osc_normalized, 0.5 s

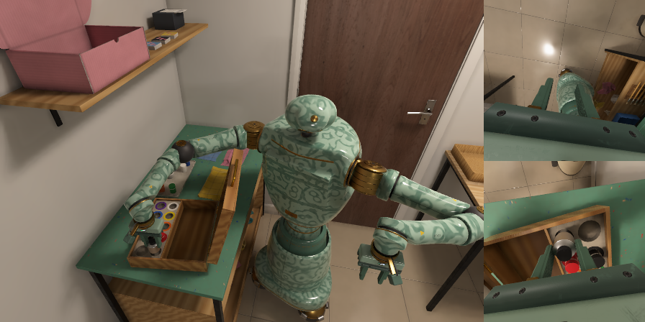R 641 -319 885, -1 -1 -100, 50 -87 1, 38. L 344 369 947, 0 0 -100, 36 -93 0, 41. Base. Camera 944 355 1750, -63 -50 -60, -61 79 -2

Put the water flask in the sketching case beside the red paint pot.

[-0.003, 0.002, -0.047, 0.000, 0.000, 0.000, 1.00, 0.000, 0.000, 0.000, 0.000, 0.000, 0.000, 0.25, 0.000, 0.000, 0.000]
